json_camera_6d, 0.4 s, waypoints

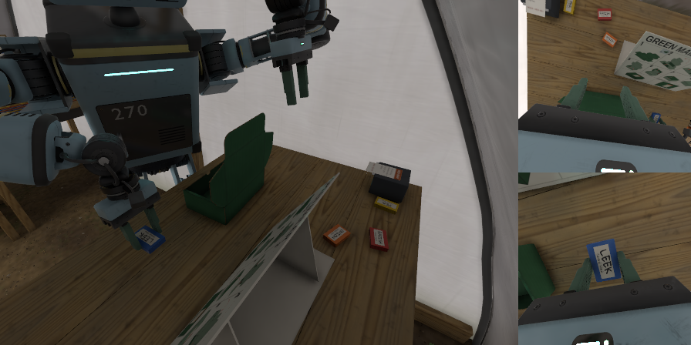R -259 147 547, 16 88 46, -51 47 -72, 45. L 92 -182 564, 19 88 44, -53 47 -71, 61. Base. Camera 544, 1 -83 -56
{"right": {"position": [-0.259, 0.147, 0.547], "rotation": [0.843, 0.121, -0.524, -0.514, 0.468, -0.719], "gripper": 0.045}, "left": {"position": [0.092, -0.182, 0.564], "rotation": [0.826, 0.095, -0.556, -0.529, 0.470, -0.706], "gripper": 0.061}, "base": [0.000, 0.000, 0.000]}

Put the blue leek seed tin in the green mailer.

{"right": {"position": [-0.261, 0.146, 0.547], "rotation": [0.843, 0.120, -0.525, -0.514, 0.468, -0.718], "gripper": 0.035}, "left": {"position": [0.090, -0.183, 0.563], "rotation": [0.825, 0.092, -0.557, -0.529, 0.470, -0.706], "gripper": 0.061}, "base": [0.010, 0.010, -0.016]}
